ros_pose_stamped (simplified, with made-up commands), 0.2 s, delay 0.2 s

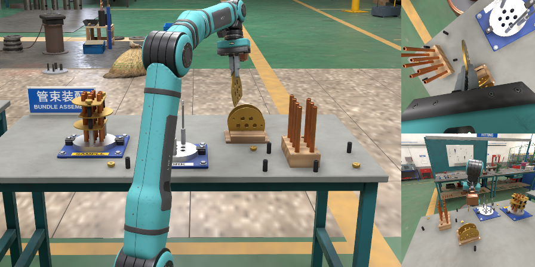R 531 -466 277, -35 8 -94, 59 79 -15, 4. Base. Camera -1176 277 680, 89 -32 -32, -34 -94 0
pose: {position: {x: 0.5309, y: -0.4658, z: 0.2770}, orientation: {x: -0.322, y: -0.930, z: 0.021, w: 0.179}}
gripper: {position: 0.0038}
base: {forward: 0.0000, left: 0.0000, turn_left: 0.000}

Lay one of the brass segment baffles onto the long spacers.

pose: {position: {x: 0.5244, y: -0.4413, z: 0.2897}, orientation: {x: -0.154, y: -0.963, z: 0.061, w: 0.215}}
gripper: {position: 0.0001}
base: {forward: 0.0002, left: -0.0001, turn_left: 0.000}
